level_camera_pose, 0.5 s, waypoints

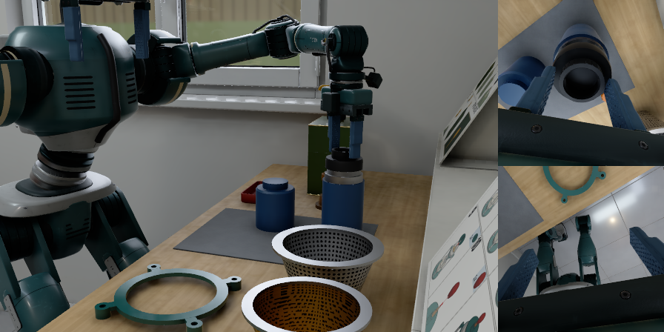R -206 20 822, 0 100 0, -61 0 -79, 110. L 189 218 1054, 0 100 -1, 42 -1 -91, 60. Base. Camera 399, 0 23 97, 100 1 0
R449505456500600500439500421110 L547555514500600499542499409060 B500500500

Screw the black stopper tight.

L547555514500600499600500495060
